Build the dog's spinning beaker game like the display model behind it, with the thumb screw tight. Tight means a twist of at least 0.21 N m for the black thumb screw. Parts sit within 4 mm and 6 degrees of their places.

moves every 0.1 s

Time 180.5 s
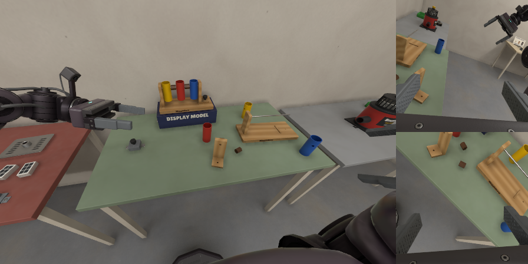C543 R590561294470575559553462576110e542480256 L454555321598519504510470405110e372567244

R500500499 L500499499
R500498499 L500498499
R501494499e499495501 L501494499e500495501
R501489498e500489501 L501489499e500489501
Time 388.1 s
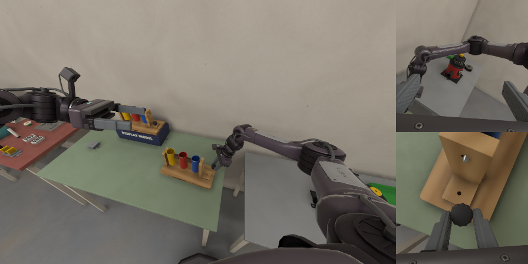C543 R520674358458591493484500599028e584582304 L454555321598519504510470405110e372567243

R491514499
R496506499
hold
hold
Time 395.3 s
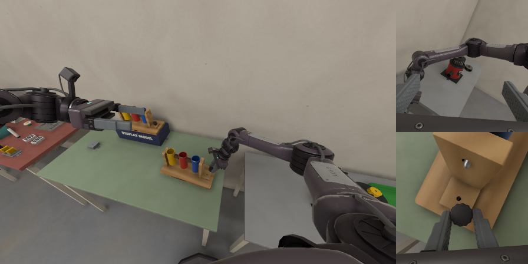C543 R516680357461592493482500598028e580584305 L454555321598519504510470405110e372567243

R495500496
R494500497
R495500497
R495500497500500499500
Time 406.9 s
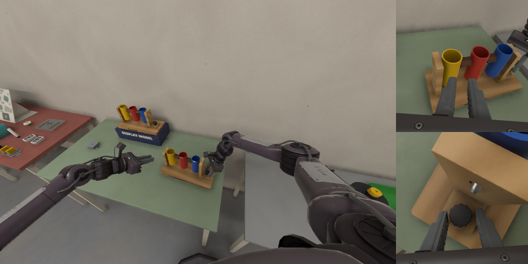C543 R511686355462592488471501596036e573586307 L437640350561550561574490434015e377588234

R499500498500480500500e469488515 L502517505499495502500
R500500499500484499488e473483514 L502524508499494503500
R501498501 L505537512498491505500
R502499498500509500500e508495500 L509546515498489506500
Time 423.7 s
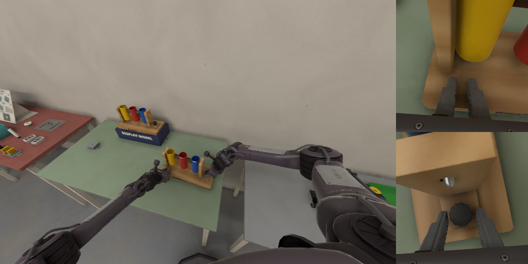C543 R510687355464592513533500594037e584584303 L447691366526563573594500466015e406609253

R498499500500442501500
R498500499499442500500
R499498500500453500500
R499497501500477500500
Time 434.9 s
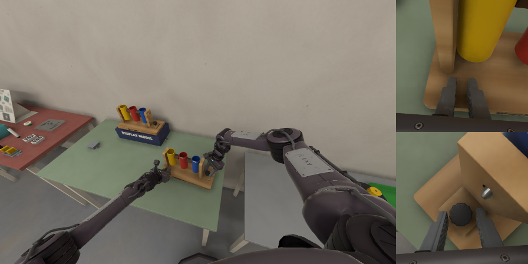C543 R511686355466592479448500585037e563577314 L448691365526563573594500466015e407609252

hold
hold
hold
hold
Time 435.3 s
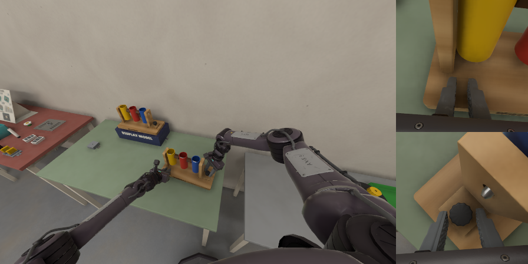C543 R511686355466592479448500585037e563577314 L447691365526563573594500466015e407609252

hold
hold
hold
hold
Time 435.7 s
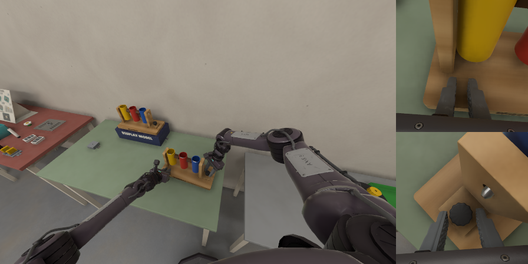C543 R511686355466592479448500585037e563577314 L447691365526563573594500466015e407609252

hold
hold
hold
hold
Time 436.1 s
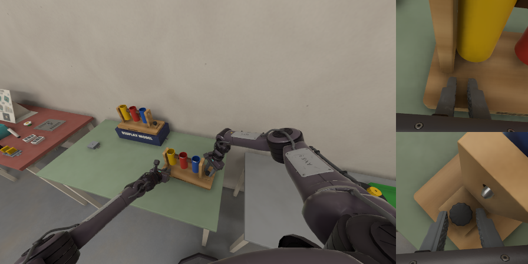C543 R511686355466592479448500585037e563577314 L447691365526563573594500466015e407609252

hold
hold
hold
hold
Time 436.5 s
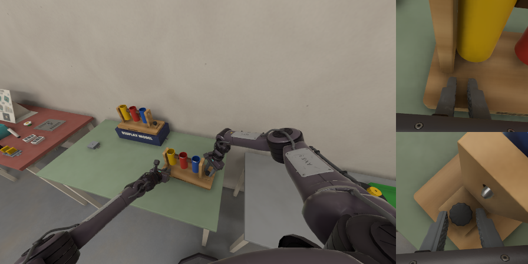C543 R511686355466592479448500585037e563577314 L447691365526563573594500466015e407609252

hold
hold
hold
hold
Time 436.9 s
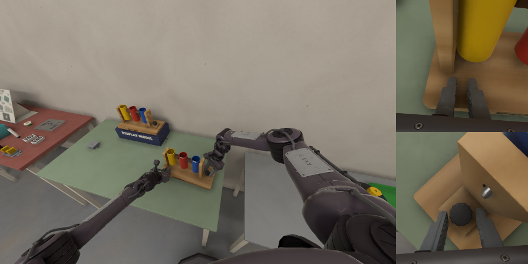C543 R511686355466592479448500585037e563577314 L447691365526563573594500466015e407609252

hold
hold
hold
hold
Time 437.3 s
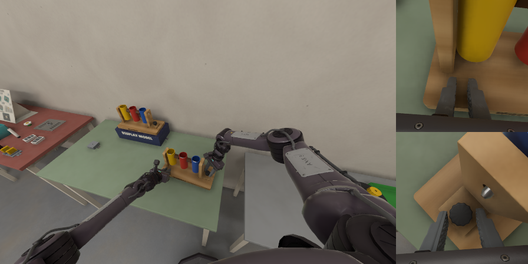C543 R511686355466592479448500585037e563577314 L447691365526563573594500466015e407609252

hold
hold
hold
hold
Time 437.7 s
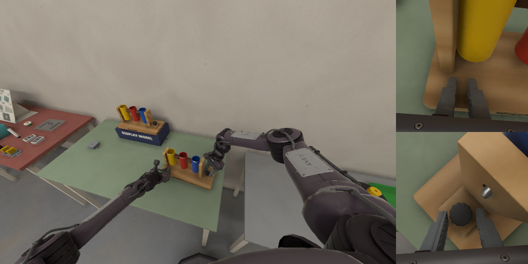C543 R511686355466592479448500585037e563577314 L447691365526563573594500466015e407609252

hold
hold
hold
hold
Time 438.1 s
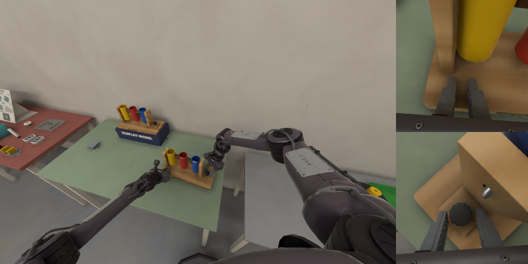C543 R511686355466592479448500585037e563577314 L447691365526563573594500466015e407609252

hold
hold
hold
hold
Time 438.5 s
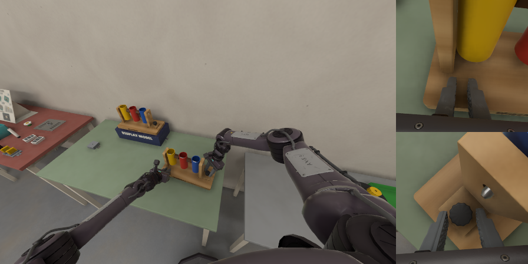C543 R511686355466592479448500585037e563577314 L447691365526563573594500466015e407609252

hold
hold
hold
hold
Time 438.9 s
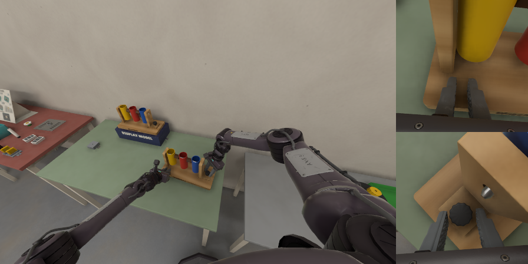C543 R511686355466592479448500585037e563577314 L447691365526563573594500466015e407609252

hold
hold
hold
hold
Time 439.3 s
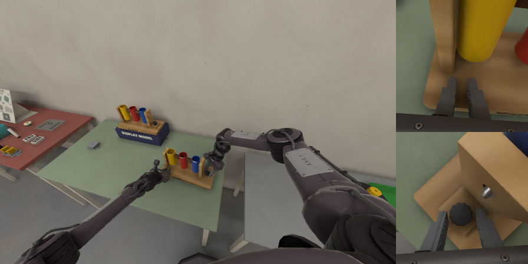C543 R511686355466592479448500585037e563577314 L447691365526563573594500466015e407609252

hold
hold
hold
hold
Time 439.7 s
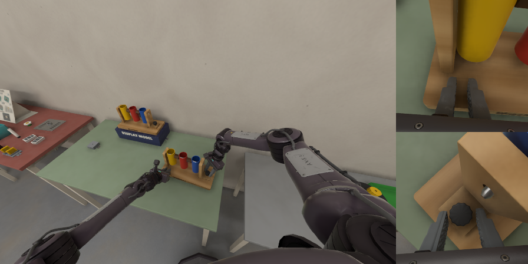C543 R511686355466592479448500585037e563577314 L447691365526563573594500466015e407609252

hold
hold
hold
hold
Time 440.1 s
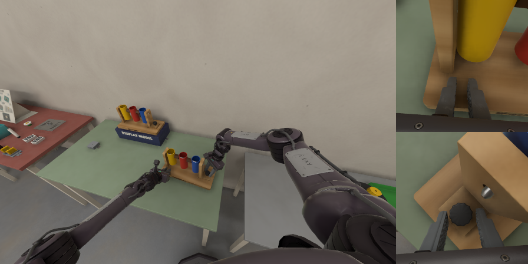C543 R511686355466592479448500585037e563577314 L447691365526563573594500466015e407609252

hold
hold
hold
hold
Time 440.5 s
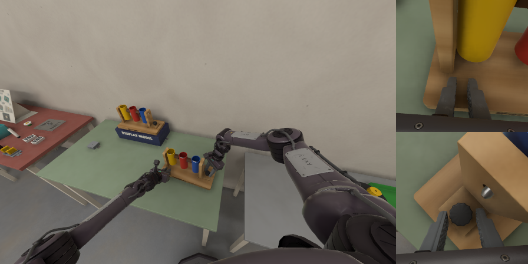C543 R511686355466592479448500585037e563577314 L447691365526563573594500466015e407609252

R499499498500501500488
R499498498500505499500e501497501
R499499497500524499500
R499499497500544500500
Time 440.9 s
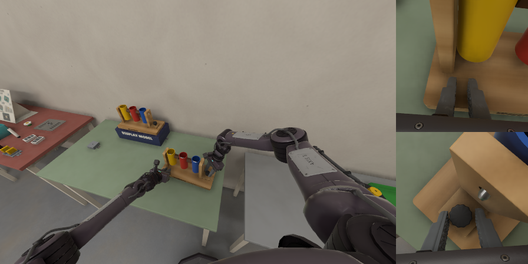C543 R511686354465592484462501593029e569577313 L448691365526563573594500466015e407609252

R501499498501555501500e547511477
R500499497500558501500
R500499497499558500494
R499499497499558500500
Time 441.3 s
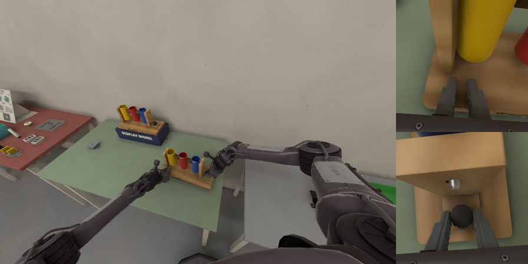C543 R510686354463592514535500594029e585582303 L447692365526563573594500466015e406609252

R499499497499558500500
R499499497499555501510
R499499497500535501508
R499499498500510501500
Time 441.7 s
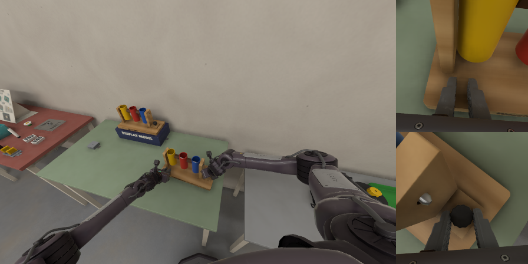C543 R510686354485592537592499538029e584589301 L448691365526563573594500466015e407609252

R499499498499480500500
R500499499499456500500
R501499501500446500500
R501500501500444500500
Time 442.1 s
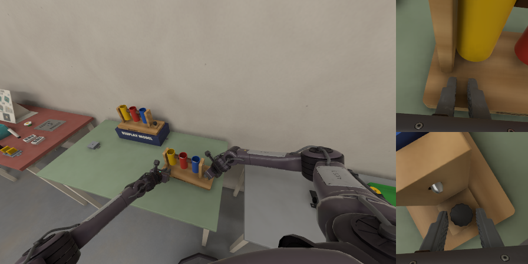C543 R510686354470592525564500577037e586584302 L447692366526563573594500466015e407609253

R500500501500443500500
R499500500500444500500
R499499500499444500500
R499499500499447500488
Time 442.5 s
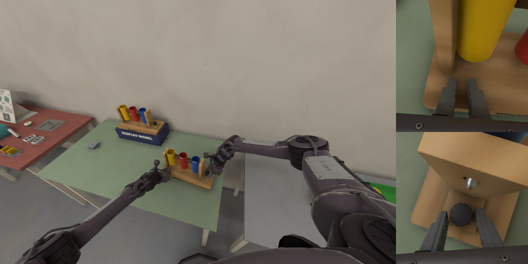C543 R511687354462592493484500599037e575579310 L447692366526563573594500466015e407609252

R499498501500466500500
R499498499500490500500e485495506
R500499497500519500500
R499499499501542500500
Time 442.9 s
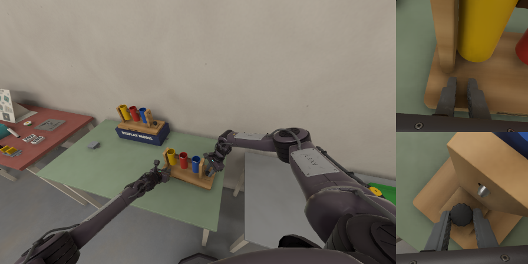C543 R511686355464592486466501594029e570577313 L448691365526563573594500466015e407609252

R499499498501553500500e542509479
R499499498500555501494
R498499498500556501500
R498499498499556500500
